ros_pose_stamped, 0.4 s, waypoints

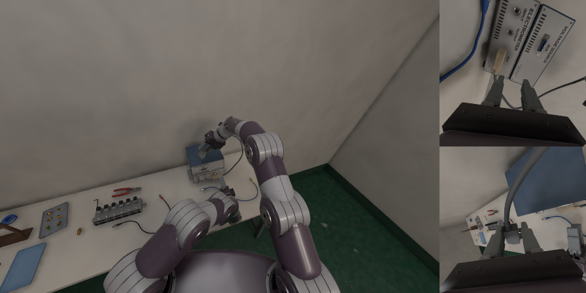R 600 95 324, 9 63 -77, 16 -77 -61, 36. L 553 -3 101, 96 27 -5, -1 20 98, 38. Base. Camera 27 1 888, 73 1 -69, 2 -100 0
right_pose: {position: {x: 0.5996, y: 0.0947, z: 0.3236}, orientation: {x: -0.939, y: -0.060, z: -0.070, w: 0.331}}
right_gripper: {position: 0.0362}
left_pose: {position: {x: 0.5526, y: -0.0029, z: 0.1014}, orientation: {x: 0.377, y: 0.618, z: 0.507, w: 0.467}}
left_gripper: {position: 0.0378}
base: {forward: 0.0000, left: 0.0000, turn_left: 0.000}

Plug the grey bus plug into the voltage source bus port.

right_pose: {position: {x: 0.5729, y: 0.0560, z: 0.3145}, orientation: {x: -0.881, y: -0.251, z: -0.122, w: 0.383}}
right_gripper: {position: 0.0005}
left_pose: {position: {x: 0.5191, y: -0.0033, z: 0.1644}, orientation: {x: 0.264, y: 0.709, z: 0.332, w: 0.564}}
base: {forward: -0.0002, left: -0.0001, turn_left: 0.000}
